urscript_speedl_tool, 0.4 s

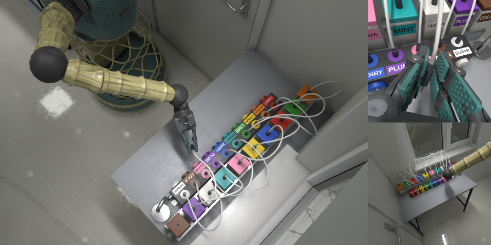R -2 1443 376, 25 64 -73, -96 9 -25, 14. Base. Camera 1630, -2 95 32, 100 2 0

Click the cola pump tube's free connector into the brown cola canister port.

speedl(in_tool([0.159, 0.174, 0.122, -0.11, 0.92, -0.06]), a=5)
rq_move(255)
set_base([0.000, 0.000, 0.000])
